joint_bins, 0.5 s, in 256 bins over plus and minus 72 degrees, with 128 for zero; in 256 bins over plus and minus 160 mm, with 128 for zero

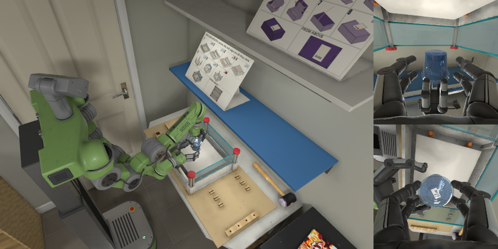R joints -13 32 67 12 59 -146 57, 616 -75 224, 0 1 -100, 97 24 0, 57, tips 19 -35 146, 18 38 146, -18 36 146, -18 -36 146. L joints -53 -3 40 62 -59 -80 11, 586 -82 192, 97 25 -7, -25 97 0, 79, tips 19 48 147, 18 -47 147, -18 -48 146, -18 48 147. Torso joints 688. Base. Camera 117 -812 1240, 36 61 -70, 86 -51 0

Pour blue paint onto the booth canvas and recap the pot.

128 128 128 128 128 128 128 85 128 128 128 129 128 128 129 128 128 129 128 128 133 132 126 124 126 134 126 161 128 128 128 128 128 128 128 128 128 128 128 128 128 128 128 128
